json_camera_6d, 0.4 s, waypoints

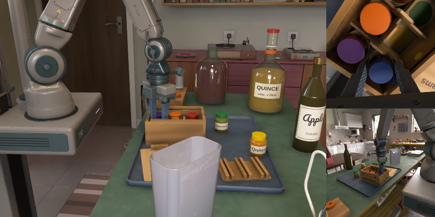R -13 32 1018, 0 94 34, 67 25 -70, 45. Camera 466, -1 -94 -35
{"arm": {"position": [-0.013, 0.032, 1.018], "rotation": [0.743, -0.233, 0.628, 0.669, 0.254, -0.698], "gripper": 0.045}}

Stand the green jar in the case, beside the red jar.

{"arm": {"position": [-0.004, -0.006, 1.008], "rotation": [0.767, -0.225, 0.601, 0.642, 0.262, -0.721], "gripper": 0.056}}
